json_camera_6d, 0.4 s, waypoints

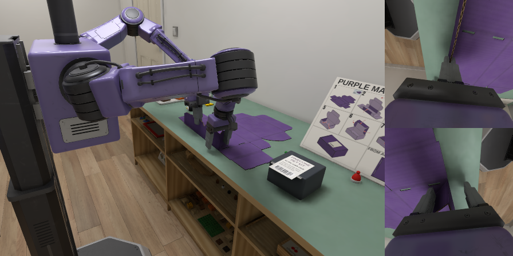R 96 56 949, -9 83 55, -89 18 -43, 70. L 25 -29 1054, 7 96 27, 88 -19 43, 2. Base. Camera 1274, 1 -91 -42
{"right": {"position": [0.096, 0.056, 0.949], "rotation": [0.453, 0.527, -0.719, -0.887, 0.181, -0.425], "gripper": 0.070}, "left": {"position": [0.025, -0.029, 1.054], "rotation": [-0.466, -0.210, 0.860, 0.882, -0.188, 0.432], "gripper": 0.002}, "base": [0.000, 0.000, 0.000]}

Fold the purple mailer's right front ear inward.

{"right": {"position": [0.082, 0.048, 0.966], "rotation": [0.453, 0.531, -0.716, -0.886, 0.185, -0.424], "gripper": 0.070}, "left": {"position": [0.025, -0.026, 1.054], "rotation": [-0.459, -0.209, 0.863, 0.886, -0.180, 0.428], "gripper": 0.000}, "base": [0.000, 0.000, 0.000]}
